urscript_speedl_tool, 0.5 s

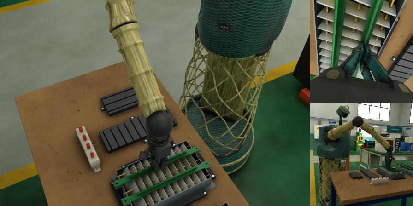R 15 1081 648, 0 100 0, -45 0 89, 3. Base. Camera 1166, 0 76 65, 100 0 0

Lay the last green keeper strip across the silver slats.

speedl(in_tool([-0.004, -0.001, 0.012, 0.00, 0.00, 0.00]), a=5)
rq_move(255)
set_base([0.000, 0.000, 0.000])
